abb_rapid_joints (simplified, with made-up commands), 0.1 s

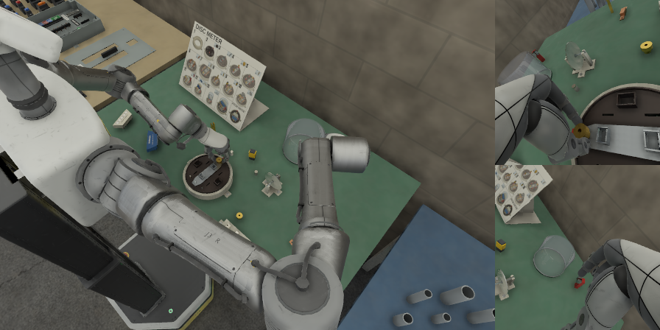R joints 32 105 -41 126 93 -37 7, 524 -439 312, 0 0 -100, 87 50 0, 54, tips 11 2 134, 16 99 135, 7 47 80, -11 43 71. L joints 41 27 -81 120 17 -67 46, 429 -80 66, 1 1 -100, -57 82 0, 10, tips 15 -32 134, 17 -68 135, 7 -47 80, -11 -43 71. Torso joints 872. Base. Camera 28 -598 1044, 40 36 -84, 68 -73 1
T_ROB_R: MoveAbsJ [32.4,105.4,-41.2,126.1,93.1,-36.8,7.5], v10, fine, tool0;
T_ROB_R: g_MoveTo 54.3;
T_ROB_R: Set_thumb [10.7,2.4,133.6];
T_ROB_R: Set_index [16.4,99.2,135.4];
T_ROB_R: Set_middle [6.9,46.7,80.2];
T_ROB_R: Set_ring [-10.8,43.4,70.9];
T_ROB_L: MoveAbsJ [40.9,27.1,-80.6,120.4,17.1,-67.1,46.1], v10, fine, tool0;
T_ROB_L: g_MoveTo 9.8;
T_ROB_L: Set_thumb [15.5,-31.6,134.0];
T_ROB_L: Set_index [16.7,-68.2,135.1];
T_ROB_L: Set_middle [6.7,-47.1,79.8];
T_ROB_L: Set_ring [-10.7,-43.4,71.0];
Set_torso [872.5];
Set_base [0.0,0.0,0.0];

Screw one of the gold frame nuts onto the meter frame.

T_ROB_R: MoveAbsJ [32.3,105.6,-41.3,126.0,93.6,-36.6,7.0], v20, fine, tool0;
T_ROB_R: g_MoveTo 54.5;
T_ROB_R: Set_thumb [10.7,2.3,133.6];
T_ROB_R: Set_index [16.4,99.3,135.4];
T_ROB_R: Set_middle [6.9,47.1,80.0];
T_ROB_R: Set_ring [-10.8,43.5,70.3];
T_ROB_L: MoveAbsJ [55.0,32.3,-87.8,117.9,41.4,-46.6,20.0], v600, fine, tool0;
T_ROB_L: g_MoveTo 0.0;
T_ROB_L: Set_thumb [17.0,-49.4,128.9];
T_ROB_L: Set_index [19.3,-51.2,129.4];
T_ROB_L: Set_middle [7.0,-47.1,76.6];
T_ROB_L: Set_ring [-10.6,-43.5,67.6];
